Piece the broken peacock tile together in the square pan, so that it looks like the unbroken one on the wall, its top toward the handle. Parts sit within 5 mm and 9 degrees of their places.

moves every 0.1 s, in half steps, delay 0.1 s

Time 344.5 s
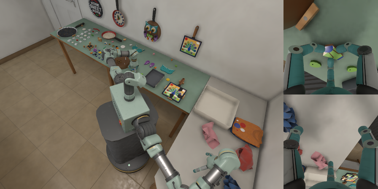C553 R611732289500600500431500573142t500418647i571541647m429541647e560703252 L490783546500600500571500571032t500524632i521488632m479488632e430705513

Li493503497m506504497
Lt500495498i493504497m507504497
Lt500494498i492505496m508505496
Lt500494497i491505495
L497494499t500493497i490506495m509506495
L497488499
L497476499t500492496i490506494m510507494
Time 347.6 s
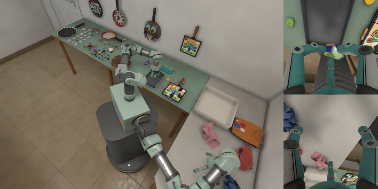C553 R612732289500600500431500573142t500418647i571541647m429541647e559703252 L547752496500600500600500497031t500525633i519490632m479488633e482693521

L615498396501544497500
L615498396501544497500
L613498397501544497500
L612510399500544500500
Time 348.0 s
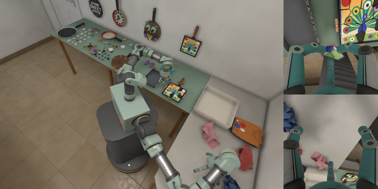C553 R612732289500600500431500573142t500418647i571541647m429541647e559703252 L566752480501600501596500473031t500524633i519490632m479488633e502692516

L606528405500544500500
L585560425502544499500t500492495i497504498m506508495
L561584447501542497500t500491495i496505497m507509495
L532594471501540497500t500490494i494505496m508510493
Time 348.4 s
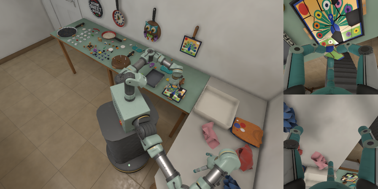C553 R612732289500600500431500573142t500418647i571541647m429541647e559703252 L586762462500600501584501445031t500524633i520490632m479488633e527695501

L515586486499534498500
L504568495499526498500t500491495
L500548500501516497500t500493496i498503498m505508495
L497526499501510497500
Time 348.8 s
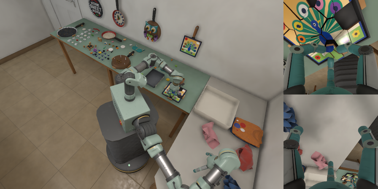C553 R612732289500600500431500573142t500418647i571541647m429541647e559703252 L588775461501600501573500432031t500524633i520490632m479488632e530702499

hold
Lt500492496m505507496
hold
hold
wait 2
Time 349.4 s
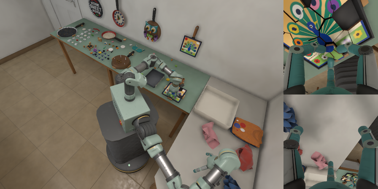C553 R612732289500600500431500573142t500418647i571541647m429541647e559703252 L588777460502600501571500430031t500524633i520490632m479488632e530704499

L498496504
hold
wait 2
L497498499498502508500
L498498501498504515500
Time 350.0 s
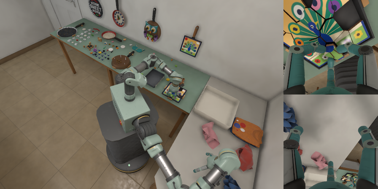C553 R612732289500600500431500573142t500418647i571541647m429541647e559703252 L588777461502600501571500430031t500524633i520490632m479488632e530704499

L500498500499504522500
L500498500499504522500
L500498500497506523500
L498500501496506521500
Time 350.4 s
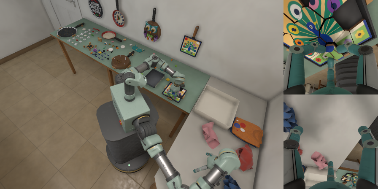C553 R612732289500600500431500573142t500418647i571541647m429541647e559703252 L588777461490600500569507428031t500524633i520490632m479488632e534703495

L498502501
L497506502
L497506502501500502500
L497506502
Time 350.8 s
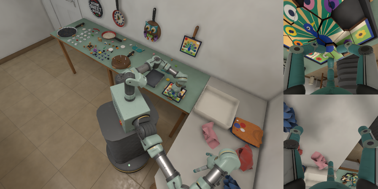C553 R612732289500600500431500573142t500418647i571541647m429541647e559703252 L588778461481598499566512426031t500524633i520490632m479488632e538703492

L498502501
L501500502
L501498502499500498500
L498498501500500496500
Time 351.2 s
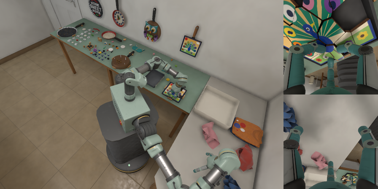C553 R612732289500600500431500573142t500418647i571541647m429541647e559703252 L589779461480598500566513426031t500524633i520490632m479488632e538703491

L497500502501500490500
L494502501504500484500
L494502501504500479500t500492495i498502499
L493502500503500477500
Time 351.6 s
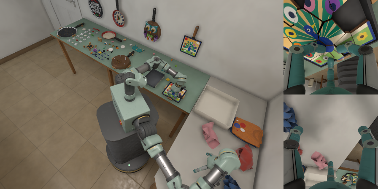C553 R612732289500600500431500573142t500418647i571541647m429541647e559703252 L589779461487599501567509426031t500524633i520490632m479488632e535704495

L496500500503500482500
L495500499502500487500
L497498499500500493500
L497498499
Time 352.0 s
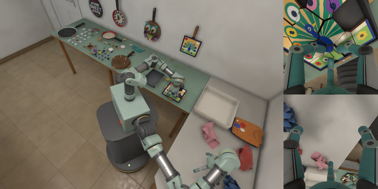C553 R612732289500600500431500573142t500418647i571541647m429541647e559703252 L588780461497600502568504426031t500524632i520490632m479488632e533705497

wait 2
Lt500494497m505506497
Lt500498499i499501500m502502499
Lt500501500i501500500m499500500
Lt500502500i502499500m498499500
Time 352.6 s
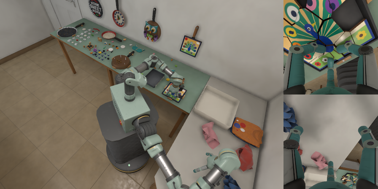C553 R612732289500600500431500573142t500418647i571541647m429541647e559703252 L588780461498600502568503426031t500524632i520490633m479488633e532705498

Lt500504500i504498500m496498500
Li504497500m497498500
hold
hold
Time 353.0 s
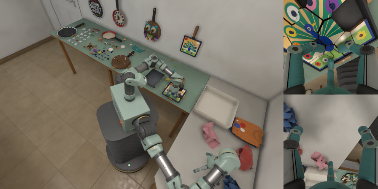C553 R612732289500600500431500573142t500418647i571541647m429541647e559703252 L588780461498600502568503426038t500528632i523488633m476486633e532705498

Li501499500
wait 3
L498496501
L498490501
L498480501
L496464500
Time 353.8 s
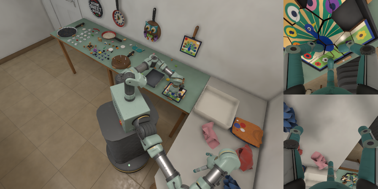C553 R612732289500600500431500573142t500418647i571541647m429541647e559703252 L589780461498600502568503426040t500528632i525486633m476486633e532705498

L496448500
L496430500
L498416501
L498410501
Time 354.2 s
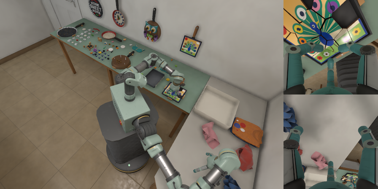C553 R612732289500600500431500573142t500418647i571541647m429541647e559703252 L588772461499600502568503426040t500528632i525486633m476486633e531699498

L498412501
L497426499
L497442499
L497464499
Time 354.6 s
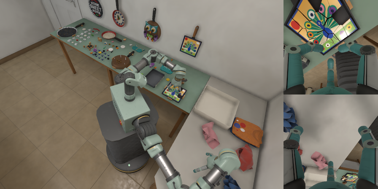C553 R612732289500600500431500573142t500418647i571541647m429541647e559703252 L588756461499600502568502426040t500528632i525486633m476486633e530690498

hold
hold
hold
hold
hold
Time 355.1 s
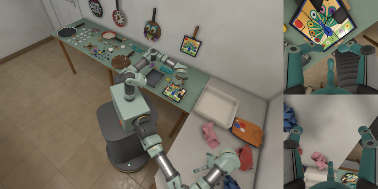C553 R612732289500600500431500573142t500418647i571541647m429541647e559703252 L589752461498600502568503426040t500528632i525486633m476486633e530687498

B499502499
B498509497
B496519493
B493529488
L492498510 B490538485
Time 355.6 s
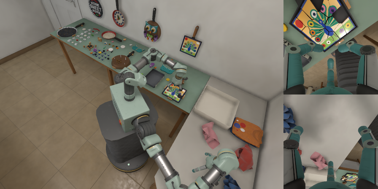C553 R609733290499600501432499573142t500418647i571541647m429541647e556703255 L588752462498600503567503426040t500528632i525486633m476486633e529687500

B489547482
B488554479
B486560476
B485565474
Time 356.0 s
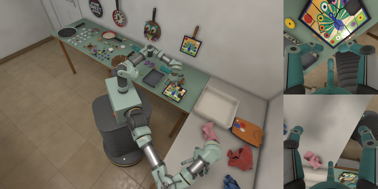C553 R592732299500600500436500577142t500418647i571541647m429541647e538703266 L579752473499600502563503422040t500528632i525486633m476486633e523687513

B485568473
B484569473
B484569473
B485568473
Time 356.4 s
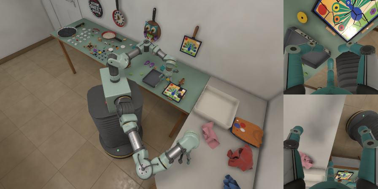C553 R568732314500600500442500581142t500418647i571541647m429541647e512703285 L569752488499600502557503418040t500528632i525486633m476486633e516687532

B486565474
B486560476
B487554479
B489547482
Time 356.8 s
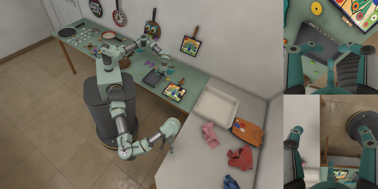C553 R544732332500600500449500586142t500418647i571541647m429541647e483703310 L559752505499600502550502413040t500528632i525486633m476486633e510687555

B491539485
B493530488
B495520492
B497510496
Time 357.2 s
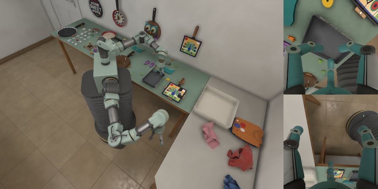C553 R533732342500600500452500588142t500418647i571541647m429541647e474703319 L555752514499600502547502412040t500528632i525486633m476486633e508687564

hold
hold
hold
hold
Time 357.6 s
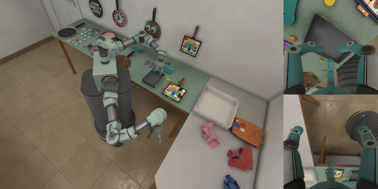C553 R531732343500600500453500588142t500418647i571541647m429541647e471703321 L554752515499600502546503411040t500528632i525486633m476486633e508687566

hold
hold
hold
hold
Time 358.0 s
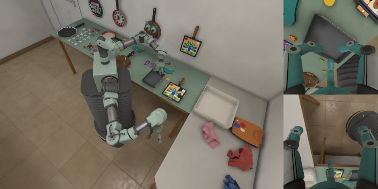C553 R531732343500600500453500588142t500418647i571541647m429541647e471703321 L554752515499600502546503411040t500528632i525486633m476486633e508687566

hold
Lt500503503i503498503m497498503
Lt500515511i514491512m485492512
Lt500534516i531481516m468482516
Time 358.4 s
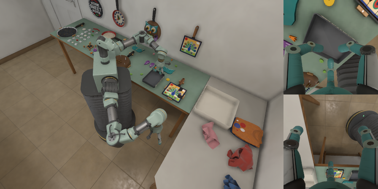C553 R531732342500600500453500588142t500418647i571541647m429541647e471703321 L554752515499600503546503411044t500530634i526485635m474485634e508687566

Lt500545511i536479511m463479511
Lt500537503i531482502m469482502
R496496500 Lt500521498i519489498m482489498
Li509495498
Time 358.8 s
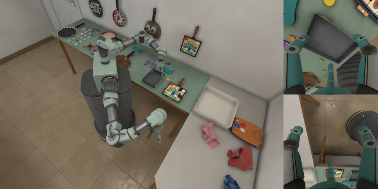C553 R531732343500600500453500588142t500418647i571541647m429541647e471703321 L554752515499600502546503411136t500577648i565462648m434462648e508687566

hold
L497498502t500498500i499501500m501501500
L488498512500496500500t500487500i492505500m509505500
L477498521500492500500i490506500m510506500
L460498538502480499500t500490499i491505499m509505499
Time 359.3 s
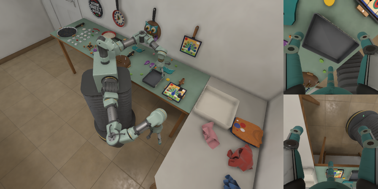C553 R531732343500600500453500588142t500418647i571541647m429541647e471703321 L554752515499600502546503411140t500577647i568461647m433461647e507687566

L445496552503470501500t500494499i491505499m508505499
L428496570503458501500t500495500i491505500m509506500
L414496582504450500500t500495500i490506500m510506500
L403498594504444500500t500495500i490506500m510506500
